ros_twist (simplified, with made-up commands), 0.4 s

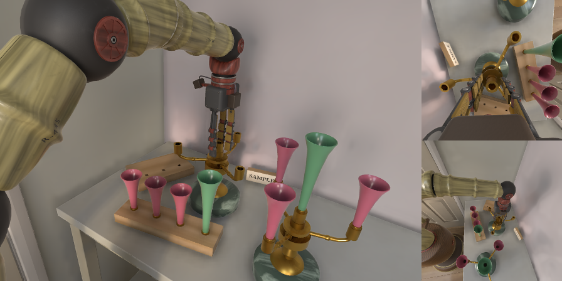R 663 27 194, -1 -3 -100, -100 7 1, 45. Base. Camera 40 -288 579, 77 43 -47, 51 -86 7

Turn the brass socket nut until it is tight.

twist: {linear: {x: -0.001, y: -0.001, z: -0.010}, angular: {x: 0.07, y: 0.00, z: 0.00}}
gripper: {position: 0.045}
cmd_vel: {linear: {x: 0.000, y: 0.000}, angular: {z: 0.000}}
